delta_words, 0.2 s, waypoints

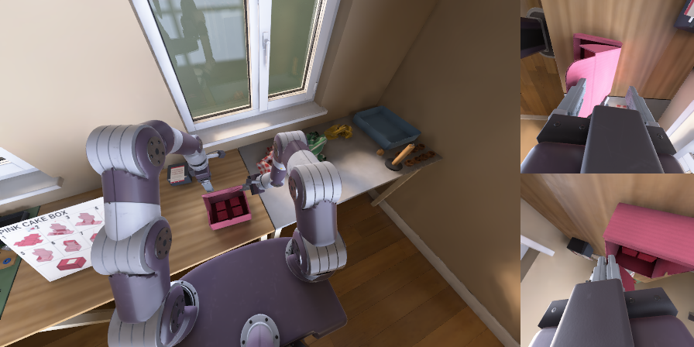R -93 773 468, -75 64 17, 25 51 -82, 6. L -223 628 413, 2 100 2, -29 -2 96, 74. Base. Camera 1677, 0 81 59, 100 0 0

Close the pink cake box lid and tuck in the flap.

R down 1 tipaway 0 open 2 L right 29 down 10 near 7 tipnear 2 tipleft 2 B500500500
